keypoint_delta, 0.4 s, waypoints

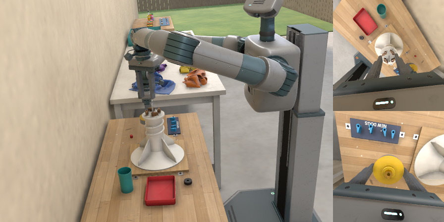R -153 769 1652, 1 100 0, 2 0 -100, 103. L -126 529 1374, 1 100 0, -86 1 50, 46. Base. Camera 869, -3 41 91, 100 8 0

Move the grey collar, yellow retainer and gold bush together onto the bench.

R499568513499500491499501511 L500500500 B500500500
